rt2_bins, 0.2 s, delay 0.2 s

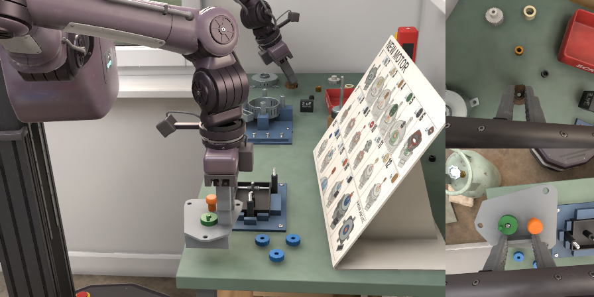R 366 -405 87, 0 0 -100, 13 99 0, 35. L 567 332 54, 46 10 -88, 20 -98 -1, 15. Base. Camera 363 -1192 571, 0 90 -43, 100 -2 -4

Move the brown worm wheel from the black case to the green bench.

0 128 128 128 128 128 128 255 128 128 124 128 128 128 254 128 128 128
